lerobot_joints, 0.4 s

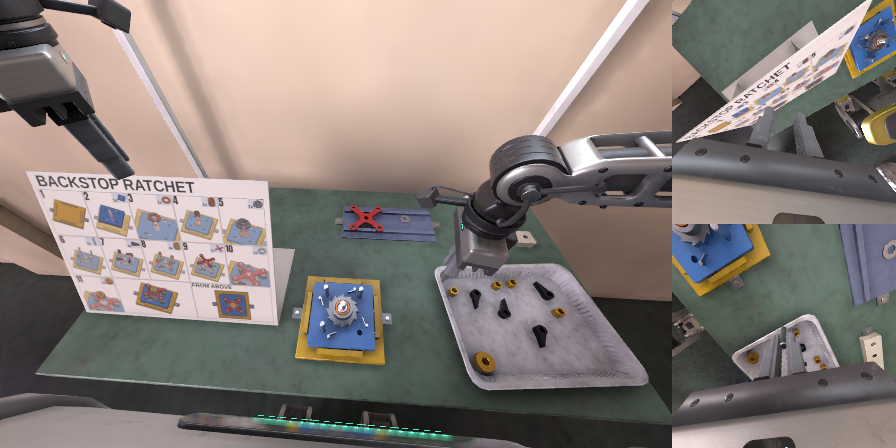R joints 105 53 -116 129 -91 74 -4, 335 -192 138, 0 -1 -100, 98 -21 0, 9. L joints 137 69 -113 117 114 -102 0, 345 303 332, 0 0 -100, -73 -68 -1, 30. Torso joints 472. Base. Head 4 50. Camera 117 5 500, 64 4 -77, 7 -100 0
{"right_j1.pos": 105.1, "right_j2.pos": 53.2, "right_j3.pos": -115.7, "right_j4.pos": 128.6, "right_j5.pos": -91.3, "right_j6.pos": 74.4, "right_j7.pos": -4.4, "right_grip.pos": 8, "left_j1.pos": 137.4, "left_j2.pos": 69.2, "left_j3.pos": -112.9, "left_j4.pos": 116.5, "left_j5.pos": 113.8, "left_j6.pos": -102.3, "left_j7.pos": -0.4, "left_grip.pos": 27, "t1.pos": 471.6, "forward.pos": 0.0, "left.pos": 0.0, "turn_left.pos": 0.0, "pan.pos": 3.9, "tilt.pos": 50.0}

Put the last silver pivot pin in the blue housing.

{"right_j1.pos": 103.2, "right_j2.pos": 34.8, "right_j3.pos": -112.6, "right_j4.pos": 134.2, "right_j5.pos": -92.4, "right_j6.pos": 72.0, "right_j7.pos": 6.1, "right_grip.pos": 0, "left_j1.pos": 137.3, "left_j2.pos": 69.3, "left_j3.pos": -113.0, "left_j4.pos": 116.7, "left_j5.pos": 113.7, "left_j6.pos": -102.1, "left_j7.pos": -0.5, "left_grip.pos": 27, "t1.pos": 473.1, "forward.pos": 0.0, "left.pos": 0.0, "turn_left.pos": 0.0, "pan.pos": 3.7, "tilt.pos": 50.0}
